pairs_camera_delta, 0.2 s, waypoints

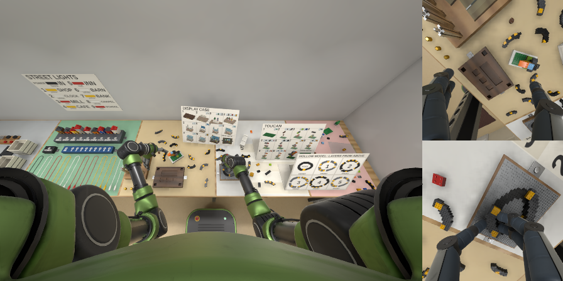R 107 193 1012, 1 53 85, 57 70 -44, 18, tips 0 -19 145, 12 15 147, -12 16 147. L -339 117 880, 0 52 86, 67 -63 38, 126, tips 0 75 145, 12 -74 147, -12 -74 147. Base. Head 0 59. Camera 1006, 0 -51 -86

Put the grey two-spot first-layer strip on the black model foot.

R: position x=+0 y=+0 z=+0 grip=+5 thumb thumb_x=+0 thumb_y=-3 thumb_z=+0 index index_x=+0 index_y=+3 index_z=+0 middle middle_x=+0 middle_y=+3 middle_z=+0 | L: position x=+0 y=+0 z=+0 | base forward=+0 left=+0 turn_left=+0.0
